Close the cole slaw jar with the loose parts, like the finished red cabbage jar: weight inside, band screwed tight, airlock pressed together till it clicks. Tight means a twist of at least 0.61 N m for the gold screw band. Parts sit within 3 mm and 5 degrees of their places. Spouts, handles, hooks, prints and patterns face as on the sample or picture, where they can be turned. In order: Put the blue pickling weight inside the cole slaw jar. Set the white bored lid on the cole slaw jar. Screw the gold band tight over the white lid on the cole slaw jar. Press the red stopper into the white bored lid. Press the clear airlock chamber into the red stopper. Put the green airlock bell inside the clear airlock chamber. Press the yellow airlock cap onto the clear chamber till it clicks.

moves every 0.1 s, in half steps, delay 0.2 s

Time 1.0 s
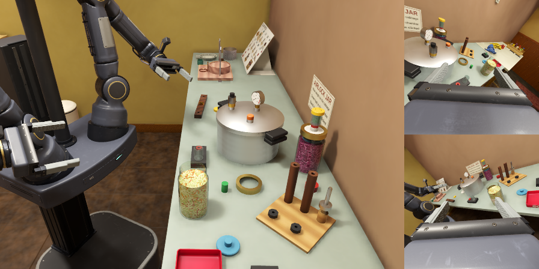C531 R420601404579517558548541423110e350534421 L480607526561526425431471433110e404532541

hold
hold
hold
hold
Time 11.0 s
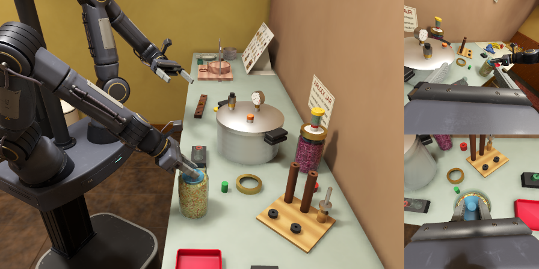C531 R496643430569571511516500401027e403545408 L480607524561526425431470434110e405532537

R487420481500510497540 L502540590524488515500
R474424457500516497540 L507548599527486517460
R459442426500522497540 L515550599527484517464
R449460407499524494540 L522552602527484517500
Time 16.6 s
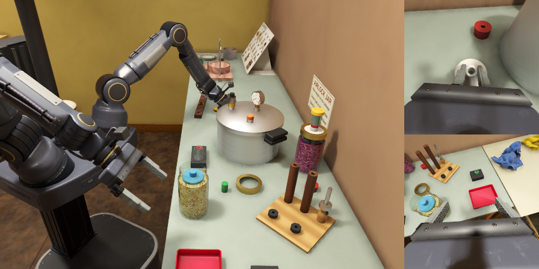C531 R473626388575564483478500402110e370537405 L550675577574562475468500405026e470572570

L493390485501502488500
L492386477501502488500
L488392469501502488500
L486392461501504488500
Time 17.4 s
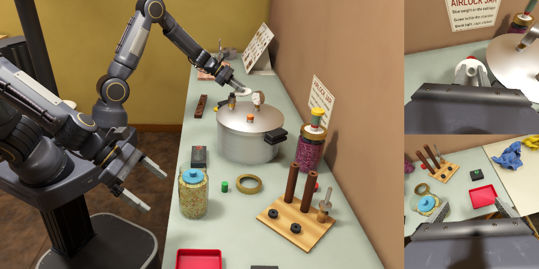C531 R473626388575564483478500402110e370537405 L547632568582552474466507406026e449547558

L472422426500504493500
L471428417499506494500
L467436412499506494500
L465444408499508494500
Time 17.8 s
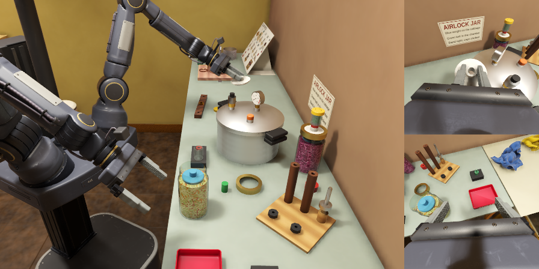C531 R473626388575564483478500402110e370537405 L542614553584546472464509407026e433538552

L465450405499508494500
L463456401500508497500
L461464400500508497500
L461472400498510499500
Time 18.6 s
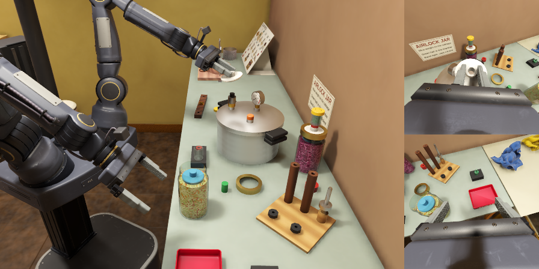C531 R473626388575564483478500402110e370537405 L527595512583542463455511411026e411534548

L459504396499512504500e510496490
L461508400501512506500e515494479
L461516400501514506500e529496487
L459520396501516506500e551504507
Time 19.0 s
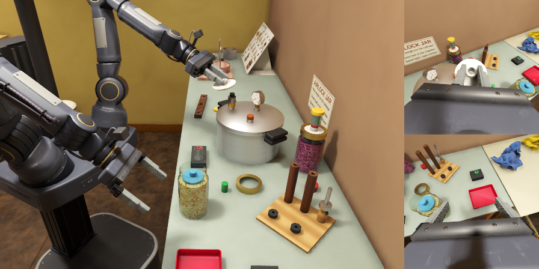C531 R473626388575564483478500402110e370536405 L519595489578544456447510415026e411534548

L458528398501516508500
L456534397501516508500
L459540404503516510500
L459546404503516510500
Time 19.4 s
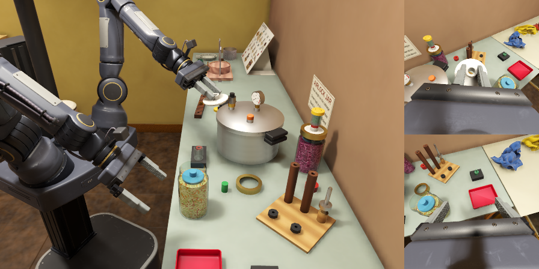C531 R473626388575564483478500402110e370537406 L511600468571549449439508421026e422535548

L462554409503516510500
L463560411503516510500
L466564424503516510500
L471562435503514510500
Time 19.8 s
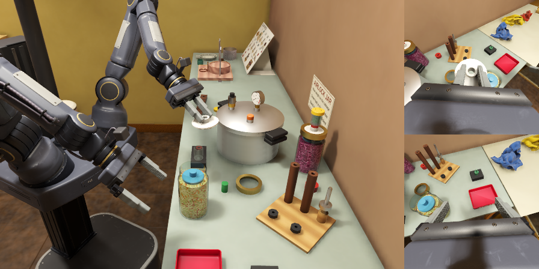C531 R473626388575564483478500402110e370537406 L503610447562554443430505429026e449543549

L476558448501512508500e573548457
L479554458503510507500e560546462
L484544471502508504500e542536469
L486534478502508504500e530526475
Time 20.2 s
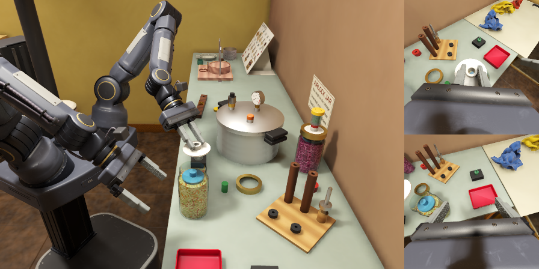C531 R473626388575564483478500402110e370536405 L497623432551560438423501437026e469553539

L493520490
hold
L497500500
hold
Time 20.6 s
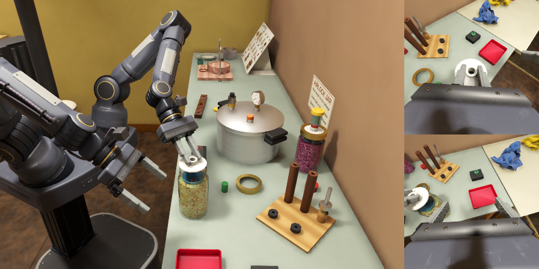C531 R473626388575564483478500402110e370536405 L494631427546562437420500441026e476559534

hold
L499508502
L500518503
L500520503
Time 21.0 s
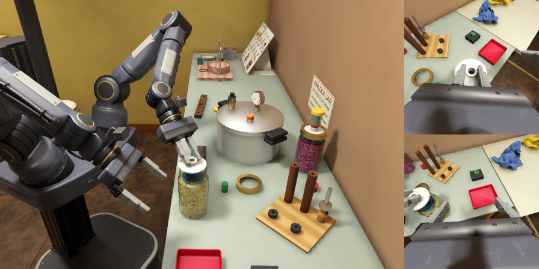C531 R473626388575564483478500402110e370536405 L494631427546562437420500441026e476559533

L499516502
L497510500
hold
hold
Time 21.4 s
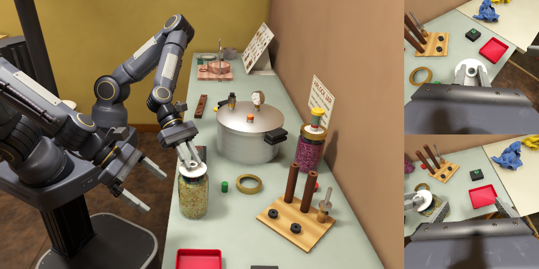C531 R473626388575564483478500402110e370536405 L494635427547562437420500441026e479562533

L500502503
L500502503500500500516
hold
hold
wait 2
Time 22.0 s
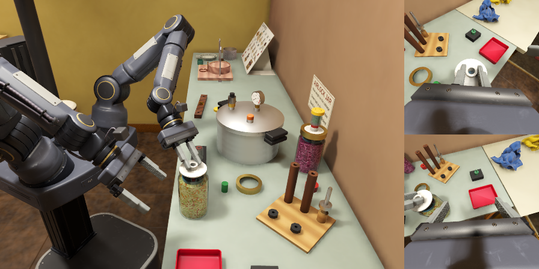C531 R473626388575564483478500402110e370536405 L495635427547562437419500441026e479563533

L499498502
L499494502
L499472502502500504500
L504452505504498505540
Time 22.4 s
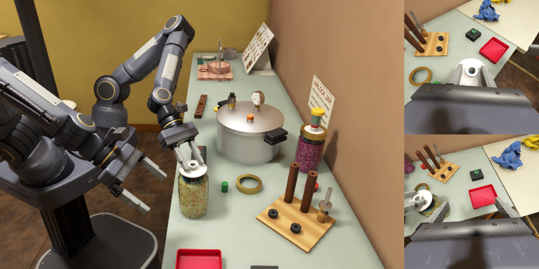C531 R473626388575564483478500402110e370536405 L495636427547562437420500441042e479563533

L520444517509496511540e459460520
L540454526513494517540
L564474538516492522539
L579498547518490526500
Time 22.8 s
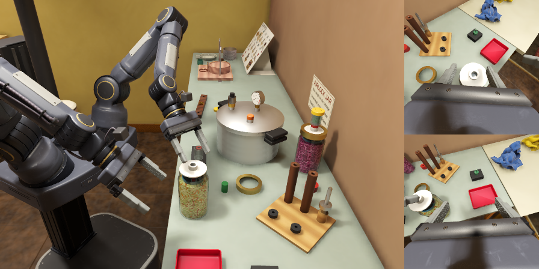C531 R473626388575564483478500402110e370536405 L498627430544568441421498439078e473556535

L583520552520490527500
L580536553520488527500
L572550547521488525500
L570560546522488524500
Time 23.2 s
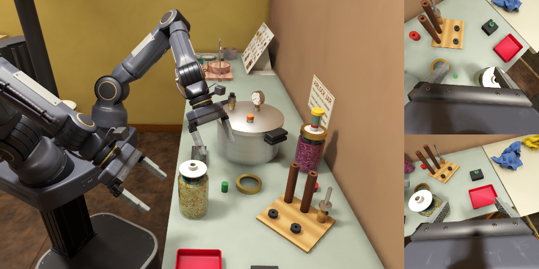C531 R473626388575564483478500402110e370536405 L515628439534582454427492432110e475559540

L564570544522488524500
L560578540524486522500
L549582535522486521500
L541584532522486521500
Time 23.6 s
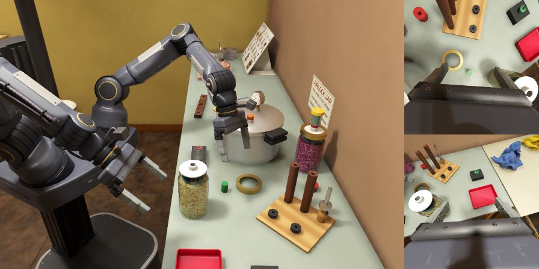C531 R473626388575564483478500402110e370536405 L530641449521593471435491425110e484570537

L533580526522488518500
L526576522521490515500
L520568517518490513500
L514560515515490511500
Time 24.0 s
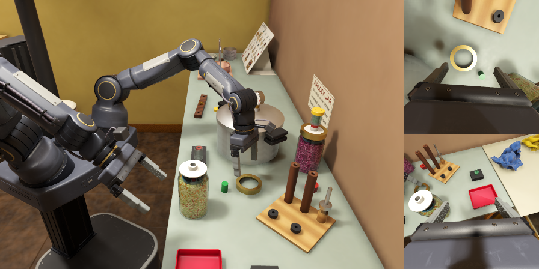C531 R473626388575564483478500402110e370536405 L538659455508599488443495418110e491582528

L509546511511494508500
L506534509511496505500
L502518504
L499506502502498501500
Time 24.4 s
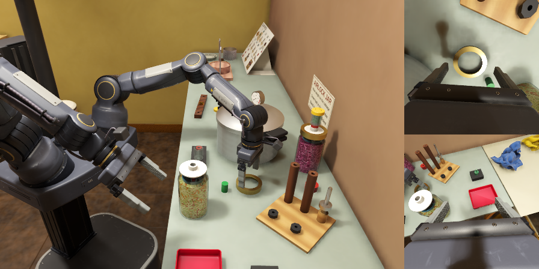C531 R473626388575564483478500402110e370536405 L541671458501600498448499415110e494592520

hold
hold
L500514500
L500528500
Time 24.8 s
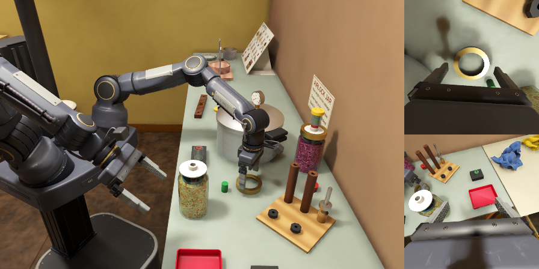C531 R473626388575564483478500402110e370536405 L542673458500600500449500414110e495594518

L499532502
L499526502
L499514502
hold
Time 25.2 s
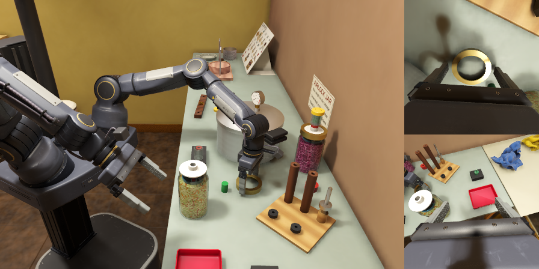C531 R473626388575564483478500402110e370536405 L542679458500600500449500414110e495597517

hold
L497498500500500500460
L497498500500500500460
L497498500500500500460
hold
L499498502500500500460
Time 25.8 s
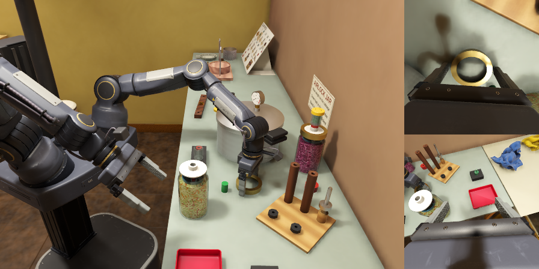C531 R473626388575564483478500402110e370536405 L542680458500600500449500414106e496598517

L499498502500500500490
L497498500500500500490
L497498500500500500490
hold
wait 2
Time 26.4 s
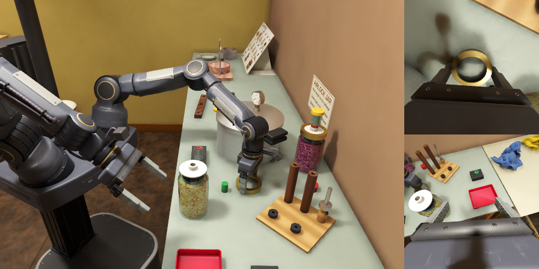C531 R473626388575564483478500402110e370536405 L542680458500600500449500414091e496598517

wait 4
L499500502
hold
hold
R483506517500498497500e485506487 L499478502500498500500
R467510533499496494500e469510478 L499458502500496500500
R457502550498492489500e458508482 L495434496500490497500
R455494576499488487500e456502496 L491416496500478500500
R463490596499486484500 L486400492500468500500
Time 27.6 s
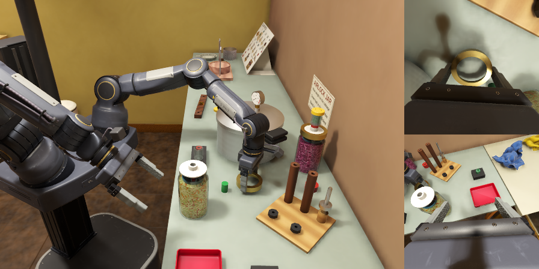C531 R469627391576563484480500402110e366537403 L542676459499600500450500413091e495596518

R483492606499488484500 L478398489500464500500
R510512603499486484500 L467396481500464500500
R533542588499486484500 L458404477500464500500
R542564568499486484500 L449410468500464500500
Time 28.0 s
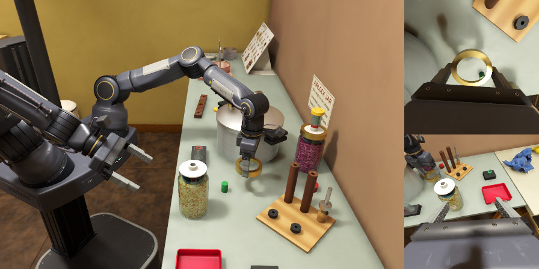C531 R463626409583554490488501401110e360537403 L539657457500600500469500405091e492585518

R543574550499488484500 L441416465500464500500
R535572533501490486500 L430424460499464502500
R529564521499492487500 L424436458500464503500
R522554514499494492500 L418450453502464501500
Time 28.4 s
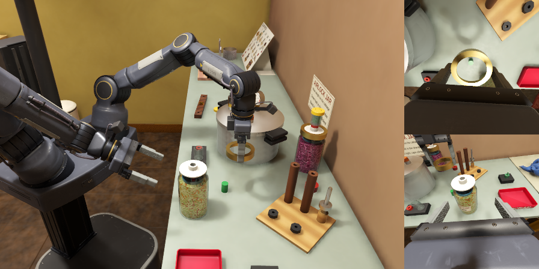C531 R471638424589545498498501400110e389549388 L529637450501600500496500400091e486573516

R519544511499494492500 L413460450500464500500
R513530507 L416476452500466500500e482482477
L420492454499468502500
L432508461499472502500
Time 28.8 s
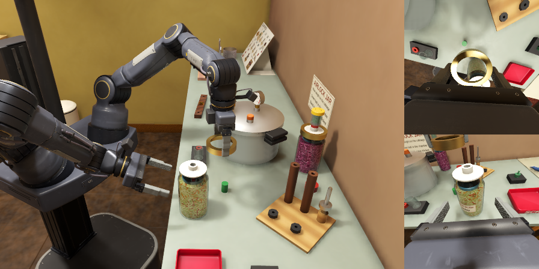C531 R476650428592538503503500400110e406566380 L512626440500600500522500402091e480565512

L443516466500476500500
L454522474500480500500
L468526482500484500500
L481520492499490502500
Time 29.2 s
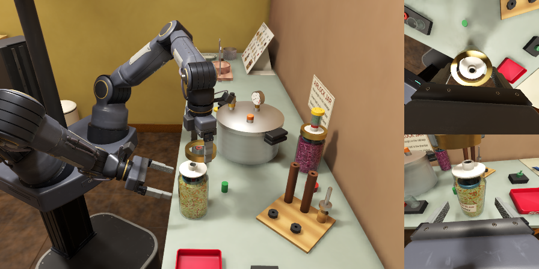C531 R477652428593537503503500400110e408569380 L498627432500600500542500409091e477563507

hold
L496500502
hold
L499498502
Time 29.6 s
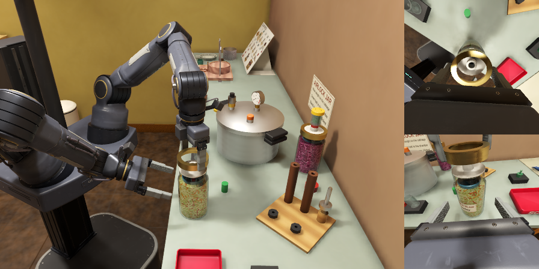C531 R477652428593538503503500400110e408569380 L493631429499600500549500413091e477563505

R509504501 L500506500
R528512503e520512507 L500522500
R545518503e529518508 L500532500
R554520504e531524508 L500534503
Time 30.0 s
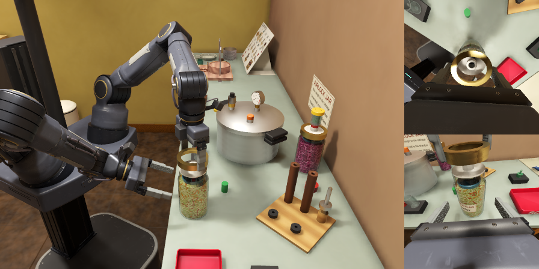C531 R478652428593537503503500400110e409569380 L493632429499600499549500413091e477563505

R551520505e530526507 L499528502
R546518504e527522507 L498522503
R539514501 L499514502
R530512502
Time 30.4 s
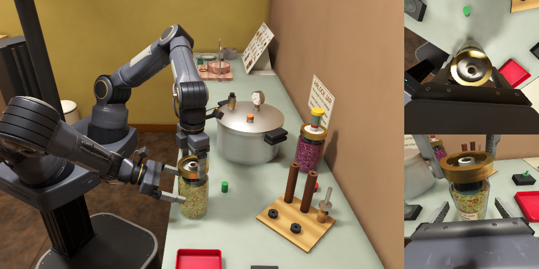C531 R488657429593538503503500400110e415574381 L493639429499600500549500413091e479565505

R519508501 L499504502501500498500
R509502501
hold
hold
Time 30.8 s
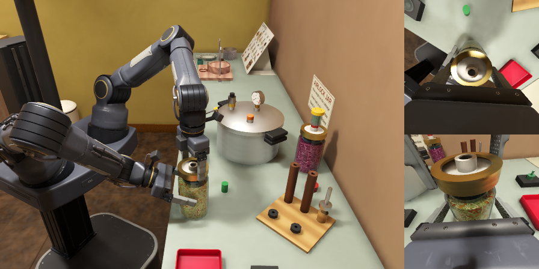C531 R495659429593538503503500400110e419577382 L493640429499600499549500413091e479566505

R499498502500500500460
R499498502500500500460
R499498502500500500460
R498498499500500500460
R498500499500500500460
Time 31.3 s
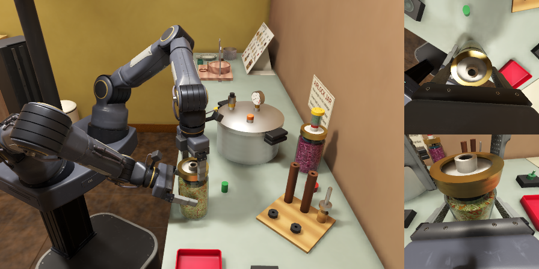C531 R496659429593538503503500400109e419577383 L493640429500600499549500413090e479566505

R497500500500500500490
R499500502500500500490
R499500502500500500490
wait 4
L499504502500546500500
L499504502500592500500
L499504502498614499500
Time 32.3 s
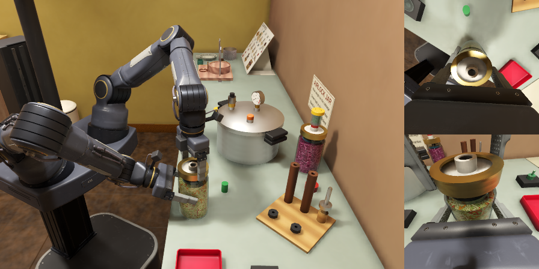C531 R496659429593538503503500400093e419577382 L493640429500600499549500413090e479566505

L499504502498614499500
L499504502498614499500
L499504502498616499500
L497504500498614499500
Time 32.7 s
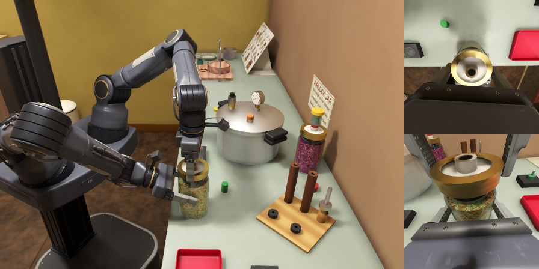C531 R496659429593538503503500400093e419577382 L493640429500600500478500402090e482570506

L497504500498616499500
L497504500500614500500
L497504500500616500500
L497504500500614500500e517532500
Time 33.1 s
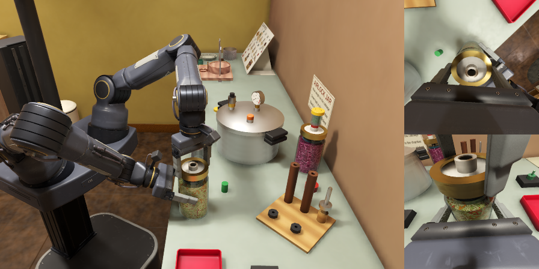C531 R496659429593538503503500400093e419577382 L493640429500600499413500450090e485574507

L497504500500618500500
L497504500498616499500
L497504500498616499500
L497504500498614499500
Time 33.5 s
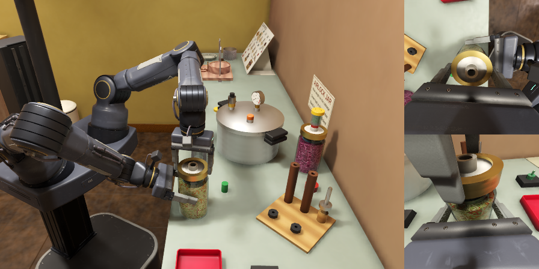C531 R496659429593538503503500400093e419577382 L493640429500600500405500531090e488579507

L497504500498616499500
R500500500 L497504500498618499500
L497504500498618499500
L497504500498616499500e510528500
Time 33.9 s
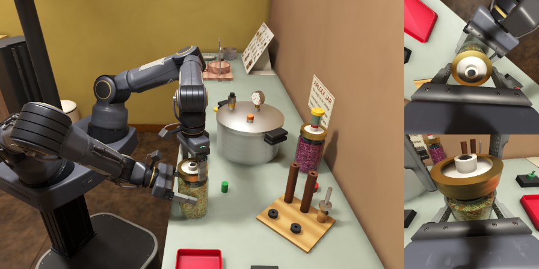C531 R496659429593538503503500400093e419577382 L493640429499600500458500591090e489583507

L497504500498614499500
L497504500499614502500
L497506500499608502510
L497504500499570502500
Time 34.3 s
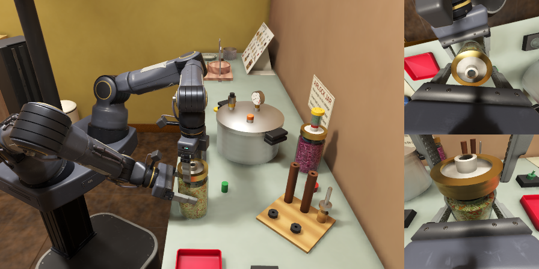C531 R496659429593538503503500400093e418577382 L493641429500600500540500592090e491587507

hold
hold
hold
L499500502
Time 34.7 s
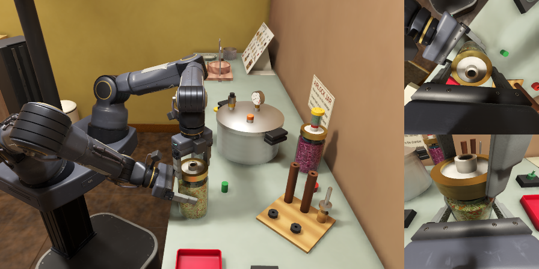C531 R496659429593538503503500400093e418577382 L493641429500600500580500560092e492589507

L499498502500494500500
L499498502500454500500
L497498500500412500500
L497498500500392500500e497490500
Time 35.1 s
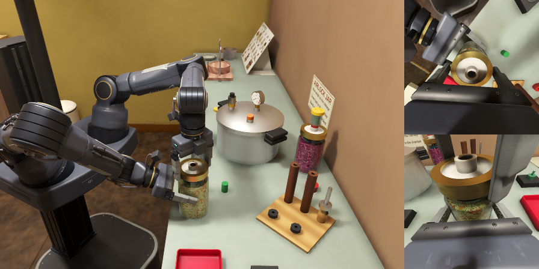C531 R496659429593538503503500400093e418577382 L493641429499600500579501561100e492590507

L499498502500388500500
L499500502500384500500
L497498500500386500500
L497498500500388500500
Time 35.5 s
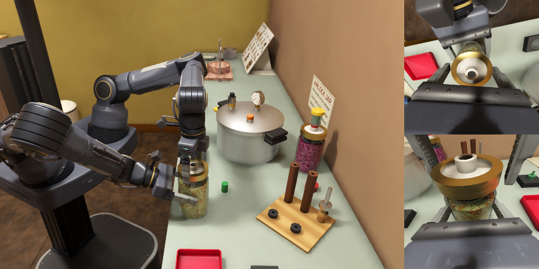C531 R496659429593538503503500400093e419577382 L493641429500600500519500598100e491587507

L499498502500386500500
L499498502500388500500e494488501
L499498502500386500500
L499498502500388500500
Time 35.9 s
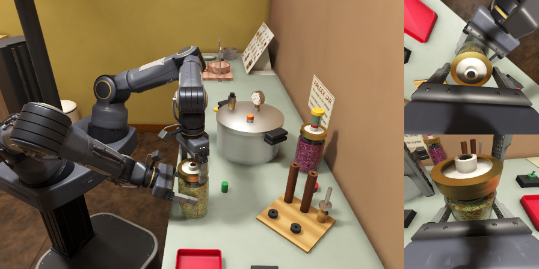C531 R496659429593538503503500400093e419577382 L493641429500600500440500580100e489582507

L497498500500384500500
L497498500500386500500
L499498502500386500500
L500498500500386500500
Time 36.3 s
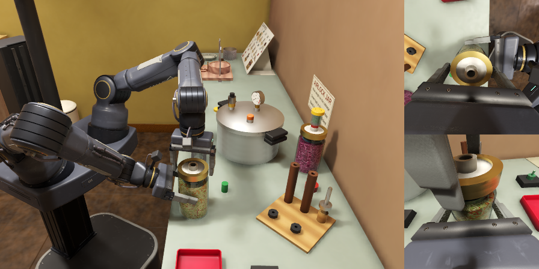C531 R496659429593538503503500400093e419577382 L493641429500600500400500509100e487578507

L500498500500386500500
L499498502500386500500e490484497
L497498500500388500500
L497500500500386500500
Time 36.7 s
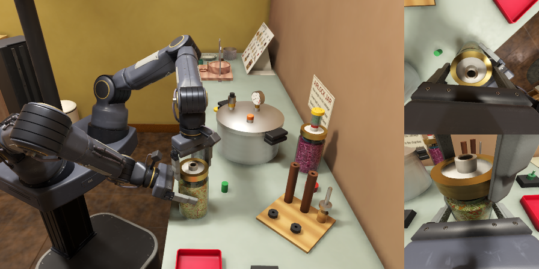C531 R496659429593538503503500400093e419577382 L493641429500600500427500432100e484573506

L499498502500386500500
L499498502500384500500
L499498502500384500500
L497498500500388500500
